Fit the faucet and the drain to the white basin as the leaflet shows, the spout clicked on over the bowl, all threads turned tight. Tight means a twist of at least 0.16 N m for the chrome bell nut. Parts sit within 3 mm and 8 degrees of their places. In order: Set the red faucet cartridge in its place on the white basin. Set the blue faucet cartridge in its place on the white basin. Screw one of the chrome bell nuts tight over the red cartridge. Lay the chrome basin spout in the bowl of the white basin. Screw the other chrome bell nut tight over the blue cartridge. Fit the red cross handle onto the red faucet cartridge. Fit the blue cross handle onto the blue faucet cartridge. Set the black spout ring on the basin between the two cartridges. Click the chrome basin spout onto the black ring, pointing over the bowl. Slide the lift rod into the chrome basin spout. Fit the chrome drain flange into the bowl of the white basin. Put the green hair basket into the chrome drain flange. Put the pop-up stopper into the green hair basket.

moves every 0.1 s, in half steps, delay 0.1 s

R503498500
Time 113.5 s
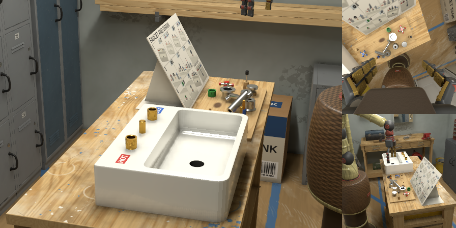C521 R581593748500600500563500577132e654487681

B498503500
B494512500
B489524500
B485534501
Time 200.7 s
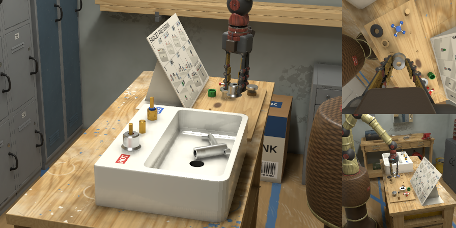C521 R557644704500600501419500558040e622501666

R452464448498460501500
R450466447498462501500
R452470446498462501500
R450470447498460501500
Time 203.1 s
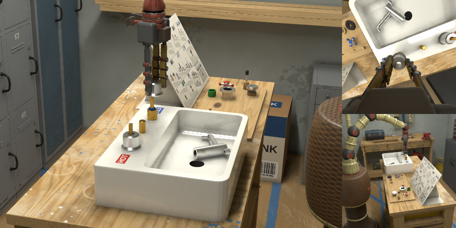C521 R491621635501600500445501416040e588512642

R506526501498500501500
R506512501
hold
hold
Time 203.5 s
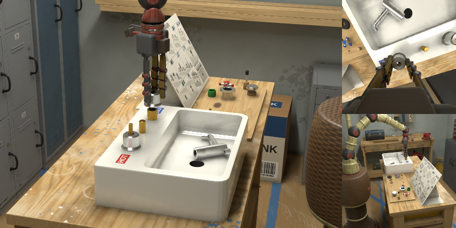C521 R490628635501600499445500416040e586514642

hold
R503496500
R503500500
R503506500
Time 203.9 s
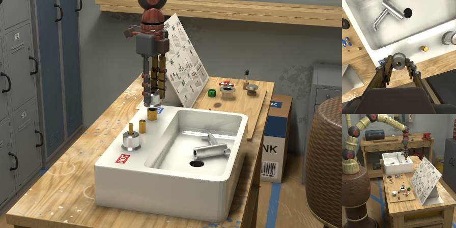C521 R490628635501600499445500416040e586514642

R503508500
R503508500
R503506500500500503500
R503506500
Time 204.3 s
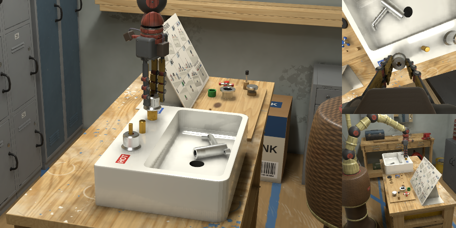C521 R490631635501600499445500416040e585515642

R503506500
R503508500
R503508500
R503508500
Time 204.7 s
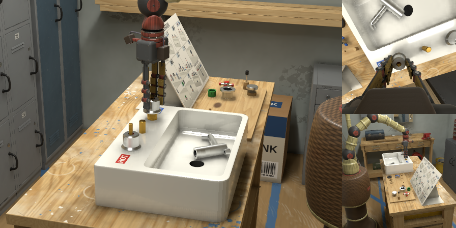C521 R490633635500600499445499416040e585515642

R503506500
R504506499
R503506500
R503508500
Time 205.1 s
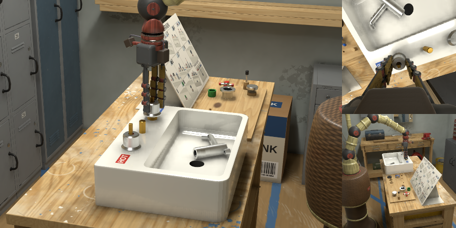C521 R490636635500600499445499416040e584516642

R503508500
R503508500
R503496500500500500500
hold
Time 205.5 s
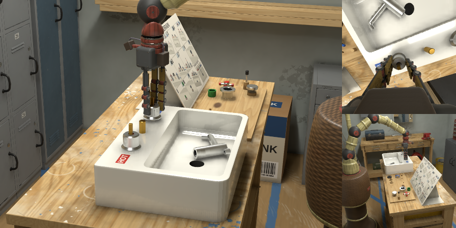C521 R490637635500600499445500416040e583517642

hold
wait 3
R501496502501502502492
R501496502501518502500
R501496502500540500500
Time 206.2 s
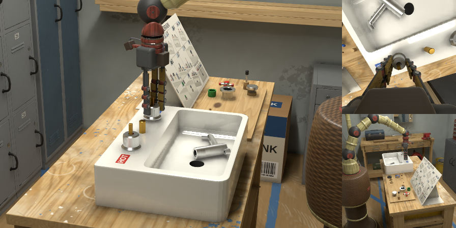C521 R490637635500600500444500417040e583517642

R501496502500572500500
R501496502500598500500
R501496502503612500500
R501496502502616499500
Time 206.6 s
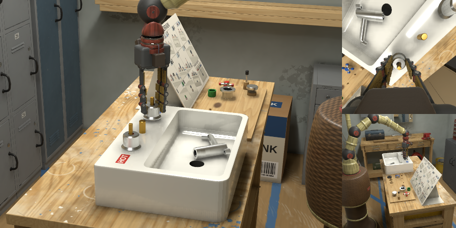C521 R490637635500600499408500460040e583517642

R503496500502616499500
R503496500502614499500
R503496500502614499500
R503496500502614499500
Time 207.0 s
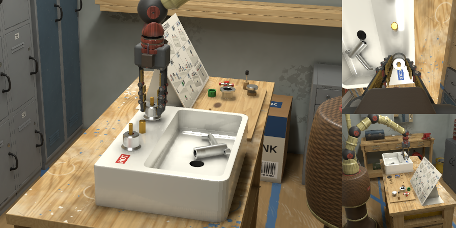C521 R490637635500600500409500541040e583517642

R503496500499614498500
R503496500500614500500
R503496500500614500500
R503496500500614500500
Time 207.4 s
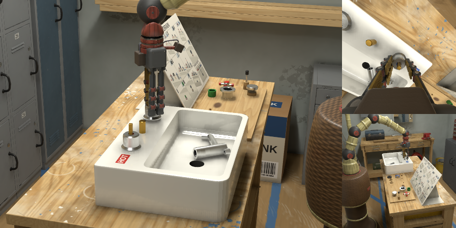C521 R490637635501600500470500595040e583517642

R503496500500614500500
R503496500499614498500
R503496500500614497500
R502496499502614499500
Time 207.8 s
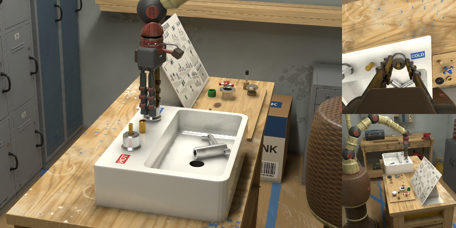C521 R490638635501600499550500587040e583517642

R502496499502614499500
R502496499502614499500
R502496499502614499500
R502496499500614497500
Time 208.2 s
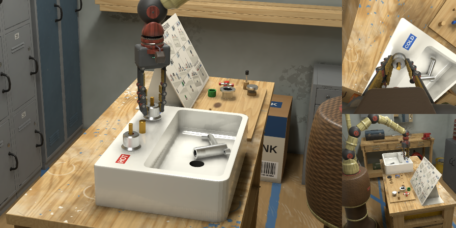C521 R490638635500600499598500521040e583517642

R502496499500614497500
R502496499500612497500
R500496500500612497500
R500496500499610498500
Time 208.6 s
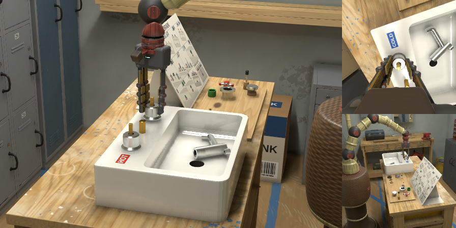C521 R490638635500600499582500442040e583517642

R500496500499586498500
R500496500499558498500
R500496500498530501500
R500496500498510501500
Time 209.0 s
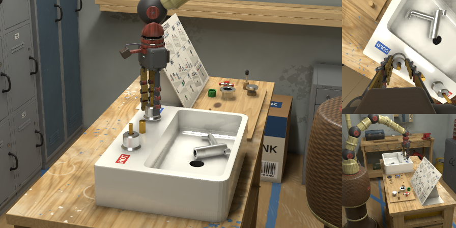C521 R490638635501600500539499408040e583518642

hold
hold
R503496500500500500500
hold
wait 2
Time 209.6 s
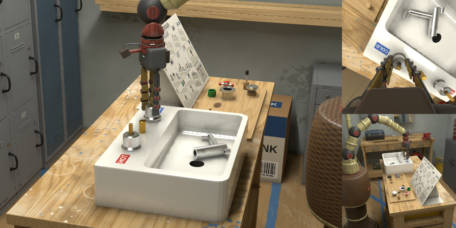C521 R490638635501600500536499407040e583517642

R503496500500500500500
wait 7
R503496500500500500511
hold
hold
hold
hold
hold
